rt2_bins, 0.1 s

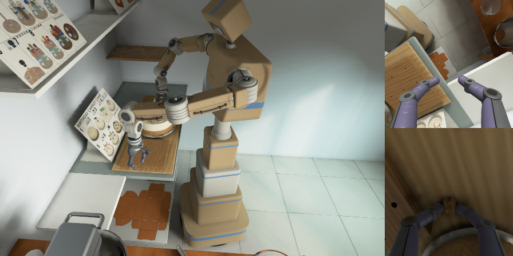R 336 -432 863, 0 0 -100, -77 64 0, 21, tips 0 -18 146, 0 20 147. L 500 257 1021, 1 0 -100, 66 75 0, 34, tips 0 26 146, 0 -26 147. Base. Camera 404 1094 1893, -15 -77 -62, -98 17 3

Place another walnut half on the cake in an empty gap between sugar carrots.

0 128 129 136 128 128 128 242 128 128 128 128 128 128 128 128 128 128 128 128 185 128 128 128 128 128 128 128 128 128
